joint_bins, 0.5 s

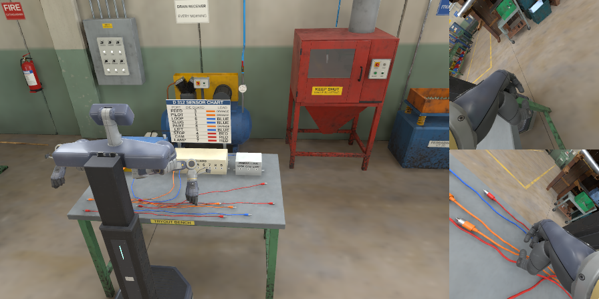R joints -52 57 111 113 -88 -93 103, 209 -315 32, 1 -3 -100, -99 -14 0, 9, tips 17 30 106, 18 64 108, 7 43 74, -10 40 66, -21 39 59. L joints 14 70 86 69 -107 -90 99, 263 585 75, 0 2 -100, 100 1 0, 9, tips 17 -30 106, 17 -65 108, 6 -43 74, -10 -40 66, -21 -39 59. Torso joints 639. Base. Camera -1168 -666 1232, 85 10 -51, 10 -99 -3

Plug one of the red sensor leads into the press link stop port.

126 129 128 129 128 128 129 21 128 128 128 128 128 128 128 128 128 128 128 128 128 128 128 130 128 128 126 128 128 128 23 128 128 128 128 128 128 128 128 128 128 128 128 128 128 128 128 137 48 128
